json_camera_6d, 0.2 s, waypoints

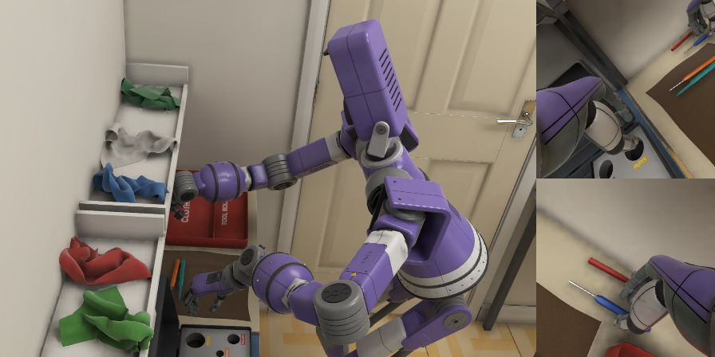R -357 180 1866, -9 80 59, -100 -8 -4, 26, tips 15 26 124, 21 67 126, 4 67 126, -13 68 121. L -157 314 1549, -17 79 59, 98 21 1, 23, tips 15 -28 124, 21 -66 126, 4 -66 125, -12 -66 122. Base. Camera 1305, 9 -80 -59
{"right": {"position": [-0.357, 0.180, 1.866], "rotation": [-0.012, 0.593, -0.805, -0.996, -0.079, -0.043], "gripper": 0.026, "thumb": [0.015, 0.026, 0.124], "index": [0.021, 0.067, 0.126], "middle": [0.004, 0.067, 0.126], "ring": [-0.013, 0.068, 0.121]}, "left": {"position": [-0.157, 0.314, 1.549], "rotation": [0.118, -0.582, 0.805, 0.978, 0.210, 0.009], "gripper": 0.023, "thumb": [0.015, -0.028, 0.124], "index": [0.021, -0.066, 0.126], "middle": [0.004, -0.066, 0.125], "ring": [-0.012, -0.066, 0.122]}, "base": [0.000, 0.000, 0.000]}

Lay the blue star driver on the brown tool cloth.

{"right": {"position": [-0.357, 0.183, 1.867], "rotation": [-0.012, 0.593, -0.805, -0.996, -0.079, -0.044], "gripper": 0.027, "thumb": [0.015, 0.025, 0.125], "index": [0.021, 0.068, 0.126], "middle": [0.004, 0.067, 0.126], "ring": [-0.013, 0.068, 0.121]}, "left": {"position": [-0.157, 0.314, 1.549], "rotation": [0.118, -0.582, 0.805, 0.978, 0.210, 0.009], "gripper": 0.024, "thumb": [0.015, -0.028, 0.124], "index": [0.021, -0.066, 0.126], "middle": [0.004, -0.066, 0.125], "ring": [-0.012, -0.066, 0.122]}, "base": [0.000, 0.000, 0.000]}
